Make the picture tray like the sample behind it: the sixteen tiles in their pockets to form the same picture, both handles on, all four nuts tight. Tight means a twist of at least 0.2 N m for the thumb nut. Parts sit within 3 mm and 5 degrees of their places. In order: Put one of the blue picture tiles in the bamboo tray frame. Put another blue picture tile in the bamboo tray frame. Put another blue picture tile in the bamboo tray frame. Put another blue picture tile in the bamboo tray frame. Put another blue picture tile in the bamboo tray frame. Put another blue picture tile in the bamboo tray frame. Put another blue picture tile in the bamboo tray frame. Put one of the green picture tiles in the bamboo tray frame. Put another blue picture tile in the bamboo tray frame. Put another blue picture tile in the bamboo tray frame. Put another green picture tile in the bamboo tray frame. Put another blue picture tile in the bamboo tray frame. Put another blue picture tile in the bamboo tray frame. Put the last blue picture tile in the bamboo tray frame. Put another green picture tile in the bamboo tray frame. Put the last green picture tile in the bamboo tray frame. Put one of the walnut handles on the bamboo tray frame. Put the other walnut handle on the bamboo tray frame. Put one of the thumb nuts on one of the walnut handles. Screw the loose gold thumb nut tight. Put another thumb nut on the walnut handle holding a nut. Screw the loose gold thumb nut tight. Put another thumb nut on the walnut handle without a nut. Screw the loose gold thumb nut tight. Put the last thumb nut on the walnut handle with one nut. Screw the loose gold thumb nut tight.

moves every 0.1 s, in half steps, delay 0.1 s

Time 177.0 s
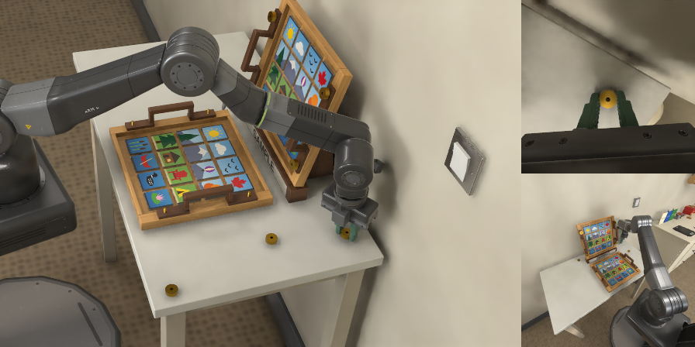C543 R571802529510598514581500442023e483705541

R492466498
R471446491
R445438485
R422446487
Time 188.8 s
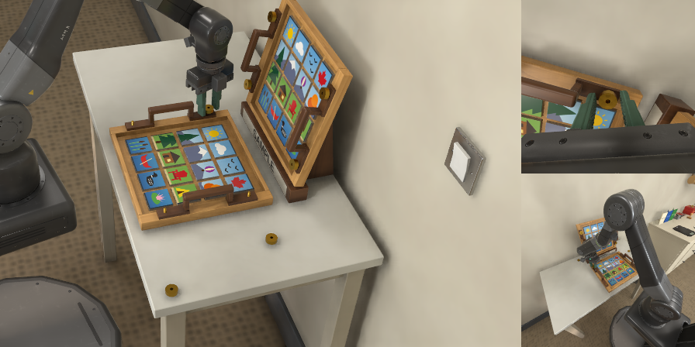C543 R490793619500600500567500574033e435666592

hold
hold
R501502498500500500500
hold
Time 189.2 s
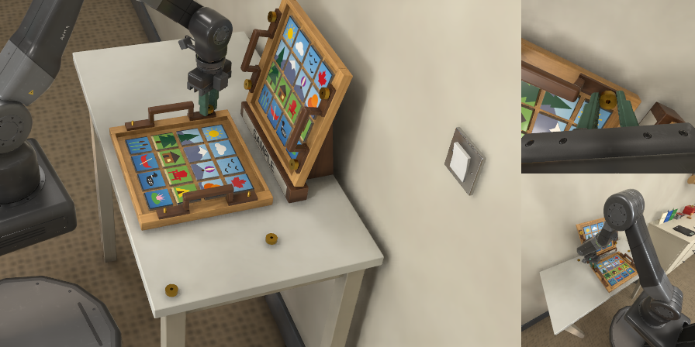C543 R490794619500600500560500580023e435666592

hold
R500502500500546500500
R500502500500594500500
R498502499500610500500
R499502497500610500500
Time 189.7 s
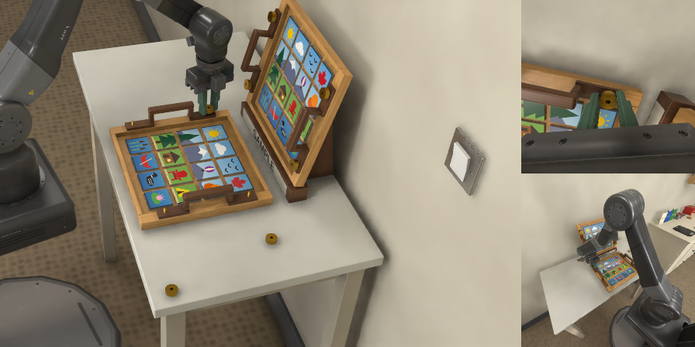C543 R490794619500600500584500554023e435666592

R499502497500610500500
R499502497500610500500
R499502497500610500500
R498502499498610499500
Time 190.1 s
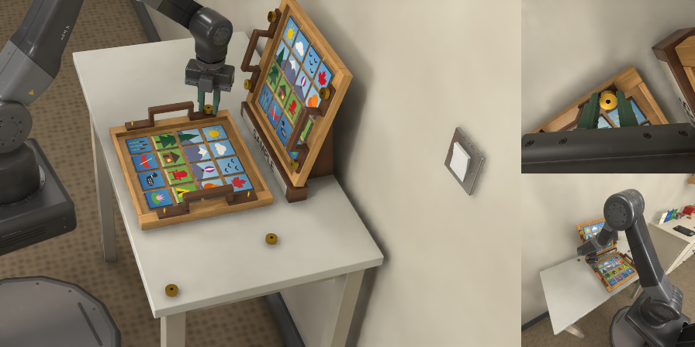C543 R490794619500600500596500473023e435666592

R498502499498610499500
R498502499500610500500
R498502499500610500500
R498502499500610500500
